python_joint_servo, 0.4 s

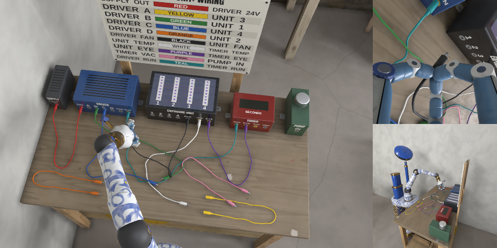R joints -45 23 -16 85 -24 50 117, 602 225 121, 56 -14 -82, 19 -93 30, 1, tips 0 -10 133, 5 2 130, -7 6 133. Torso joints 368. Base. Camera 46 -51 1478, 41 4 -91, 12 -99 0
arm.servo_j([-0.788, 0.393, -0.287, 1.488, -0.419, 0.871, 2.034])
arm.gripper.move(0.001)
arm.move_thumb(0.000, -0.010, 0.133)
arm.move_index(0.005, 0.002, 0.130)
arm.move_middle(-0.007, 0.006, 0.133)
torso.move(0.368)
base.move(0.000, 0.000, 0.000)

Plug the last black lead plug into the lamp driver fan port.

arm.servo_j([-0.861, 0.593, -0.327, 1.452, -0.563, 0.590, 2.161])
arm.gripper.move(0.000)
arm.move_thumb(0.000, -0.002, 0.127)
arm.move_index(-0.003, -0.002, 0.124)
arm.move_middle(0.004, -0.002, 0.123)
